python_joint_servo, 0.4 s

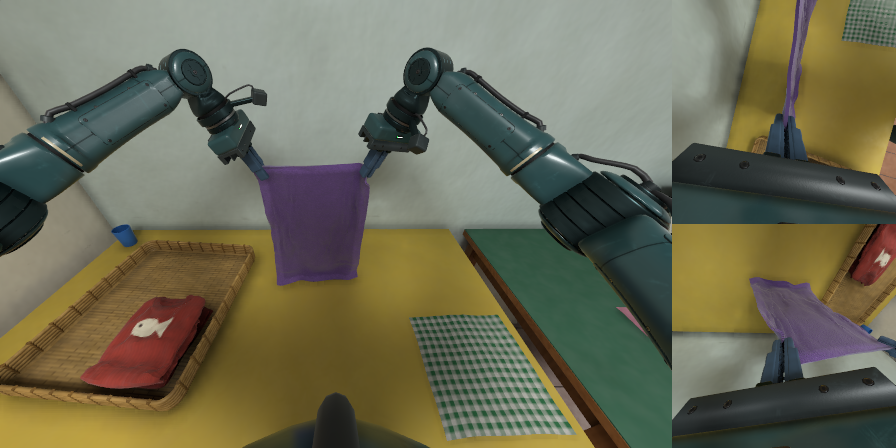R joints 91 20 -60 65 84 -92 -163, 605 -71 400, 23 38 -90, -49 84 23, 4. L joints 97 34 -73 69 97 -88 -54, 603 166 397, 22 -37 -90, -97 -4 -23, 3. Torso joints 444. Base. Head 0 36. Camera 117 0 607, 81 0 -59, 0 -100 0
right.servo_j([1.584, 0.342, -1.049, 1.141, 1.466, -1.610, -2.843])
right.gripper.move(0.004)
left.servo_j([1.685, 0.592, -1.268, 1.196, 1.699, -1.534, -0.939])
left.gripper.move(0.003)
torso.move(0.444)
base.move(0.000, 0.000, 0.000)
head.move(0.000, 0.629)

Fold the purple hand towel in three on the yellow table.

right.servo_j([1.520, 0.428, -1.083, 1.322, 1.500, -1.577, -2.799])
right.gripper.move(0.000)
left.servo_j([1.615, 0.693, -1.268, 1.397, 1.692, -1.485, -0.854])
left.gripper.move(0.000)
torso.move(0.441)
